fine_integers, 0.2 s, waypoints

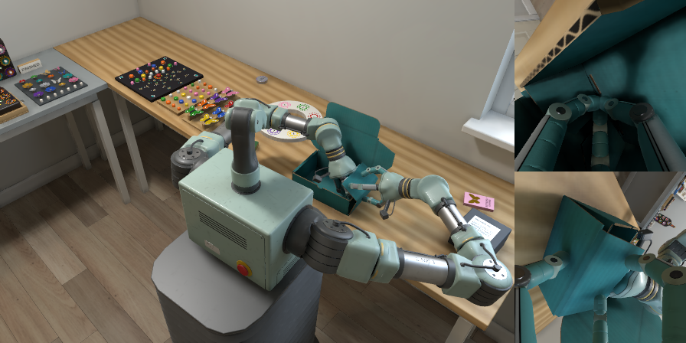R 442 -114 94, 6 88 -47, 3 47 88, 70, tips 0 -49 146, 35 21 146, -34 20 146. L 443 -96 22, -14 -58 -80, -3 81 -58, 0, tips 0 6 146, 5 -3 146, -5 -3 146. Base. Camera -520 -487 1032, 58 48 -66, 62 -78 -3
44201,-11379,9373,896,26648,15919,7020,0,-4873,14640,3516,2135,14610,-3410,1981,14621,44286,-9630,2232,-218,-28499,9215,0,0,558,14630,527,-294,14585,-532,-302,14559,0,0,0

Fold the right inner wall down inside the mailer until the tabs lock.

44298,-11743,9552,911,26863,15587,6110,0,-4215,14589,3233,1874,14571,-3277,1903,14602,44212,-9858,2215,-242,-28535,9109,1429,0,-991,13738,-1272,658,13339,1220,650,13315,-6,-6,-4
